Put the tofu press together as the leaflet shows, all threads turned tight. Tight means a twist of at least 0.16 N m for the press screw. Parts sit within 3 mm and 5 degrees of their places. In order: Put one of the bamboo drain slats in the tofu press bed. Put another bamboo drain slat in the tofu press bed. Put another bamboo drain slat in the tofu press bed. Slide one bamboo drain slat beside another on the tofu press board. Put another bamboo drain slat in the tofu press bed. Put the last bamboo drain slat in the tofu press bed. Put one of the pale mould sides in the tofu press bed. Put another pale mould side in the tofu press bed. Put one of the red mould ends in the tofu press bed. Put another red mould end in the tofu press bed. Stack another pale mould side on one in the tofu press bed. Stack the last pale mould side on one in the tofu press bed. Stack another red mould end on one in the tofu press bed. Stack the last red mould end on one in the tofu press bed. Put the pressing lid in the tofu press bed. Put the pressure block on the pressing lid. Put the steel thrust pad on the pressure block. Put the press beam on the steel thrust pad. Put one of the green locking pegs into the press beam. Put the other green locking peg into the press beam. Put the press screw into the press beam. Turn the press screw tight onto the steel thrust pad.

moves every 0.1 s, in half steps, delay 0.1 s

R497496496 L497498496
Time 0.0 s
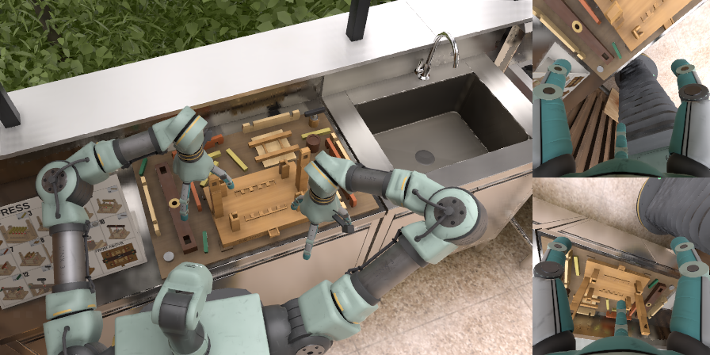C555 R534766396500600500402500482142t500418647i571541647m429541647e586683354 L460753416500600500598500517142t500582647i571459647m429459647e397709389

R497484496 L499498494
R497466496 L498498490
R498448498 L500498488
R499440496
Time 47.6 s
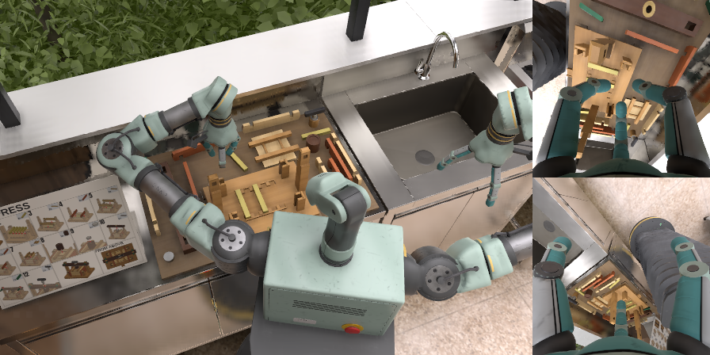C555 R632742420500600500426500433142t500418647i571541647m429541647e677712374 L470769457495600499411496545036t500527647i522487647m478487646e413729424

L481462466499552497500
L483470462498552496500
L482474459498552496500
L483476458499552495500
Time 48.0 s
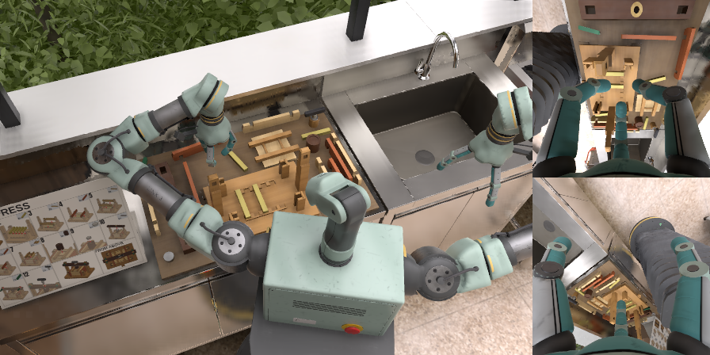C555 R632742420500600500426500433142t500418647i571541647m429541647e677712374 L467763452497600500426498568036t500527647i522487647m478487646e410726420

L484478460500548496500
L488482465500540496500
L492486474501530498500
hold
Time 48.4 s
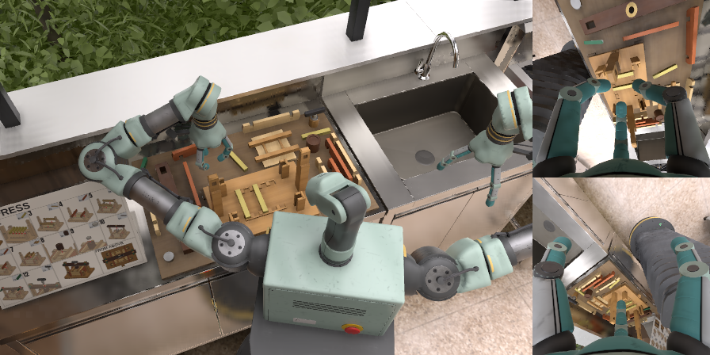C555 R632742420500600500426500433142t500418647i571541647m429541647e677712374 L465760446499600500445500584036t500527647i522487647m478487646e407726415

hold
hold
L499498497
hold
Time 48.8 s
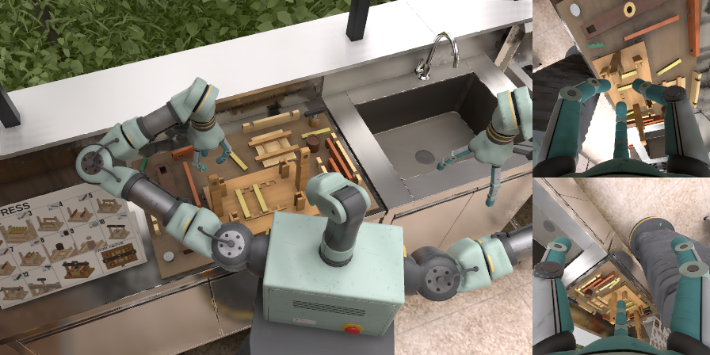C555 R632742420500600500426500433142t500418647i571541647m429541647e677712374 L464760445499600500450500587036t500527647i522487647m478487646e407725414

hold
B500500503
B500500510
B500500522
B499500535
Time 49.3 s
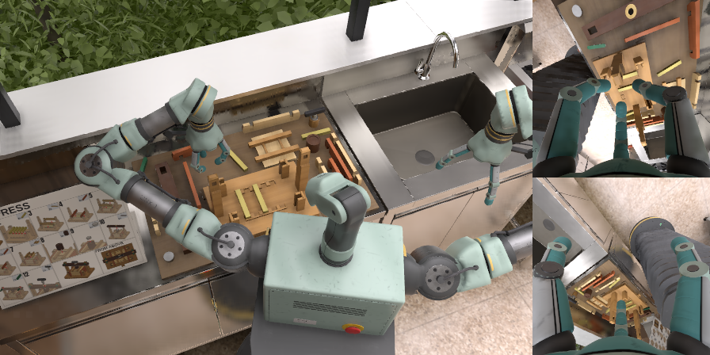C555 R630742423500600500427500431142t500418647i571541647m429541647e676712378 L462760443499600500448499585036t500527647i522487647m478487646e405725411

B499500548
B499501558
B499501567
B499501574
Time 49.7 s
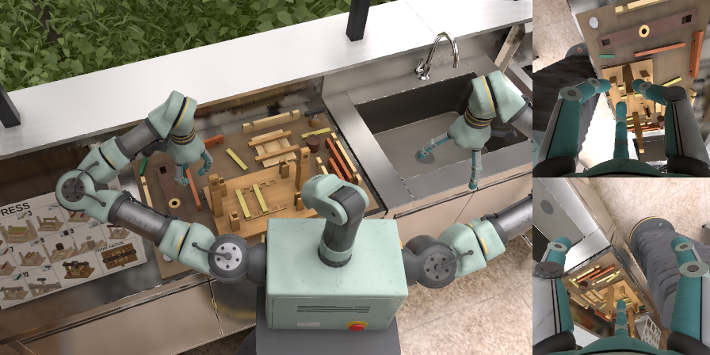C555 R618742436500600500439500421142t500418647i571541647m429541647e670712398 L449760430499600500435499576036t500527647i522487647m478487646e397725390

B499500580
B499500583
B499500585
B499501585
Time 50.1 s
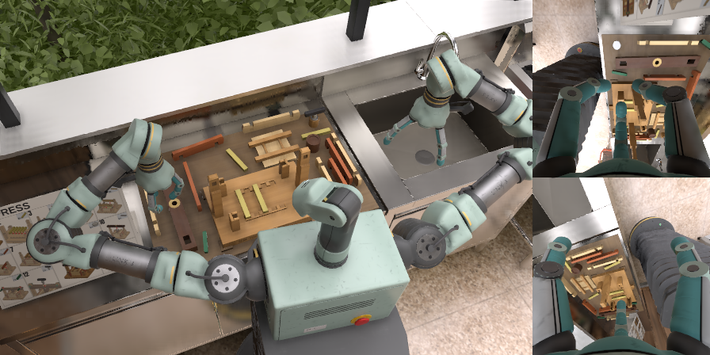C555 R596742452500600500458500409142t500418647i571541647m429541647e656712427 L433760408499600500420500560036t500527647i522487647m478487646e392725357

B499501583
B499501578
B499500572
B499500564
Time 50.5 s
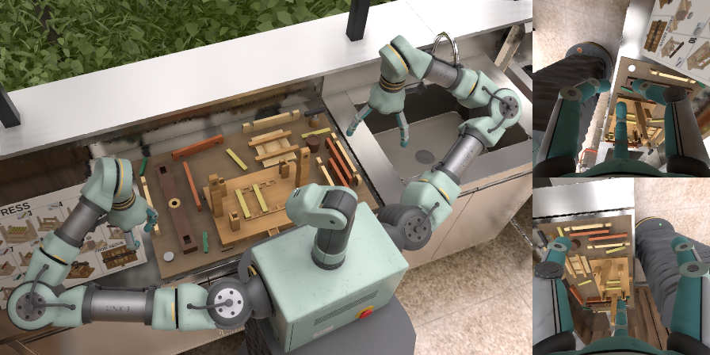C555 R572742462500600500479500402142t500418647i571541647m429541647e636712450 L422760383500600500409500541036t500527647i522487647m478487646e393725325

B499500555
B499500544
B499500532
B500500520
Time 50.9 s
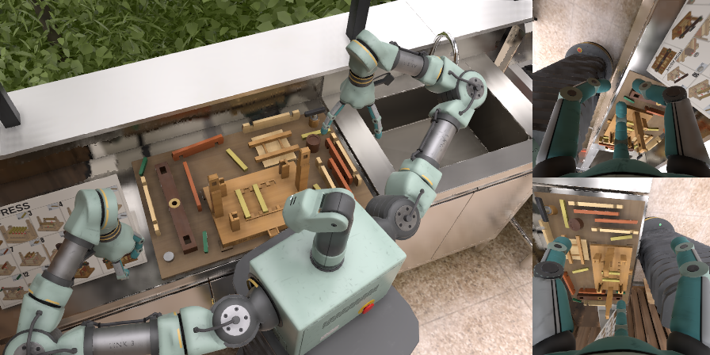C555 R558742465500600500492500400142t500418647i571541647m429541647e622712462 L419760368500600500404500528036t500527647i522487647m478487646e398725306

hold
hold
hold
hold
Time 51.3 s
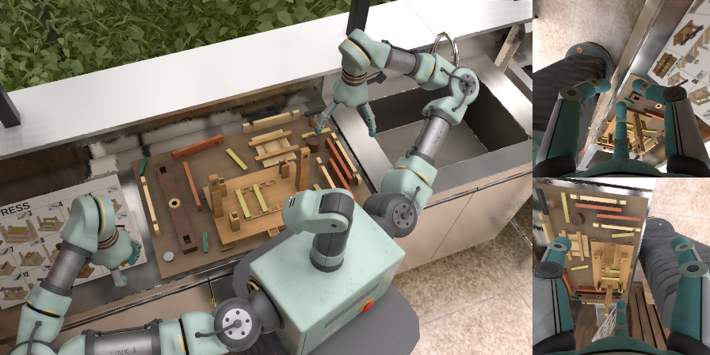C555 R556742466500600500493500400142t500418647i571541647m429541647e620712463 L418760367500600500404500527036t500527647i522487647m478487646e399725304

hold
hold
hold
hold
E497500
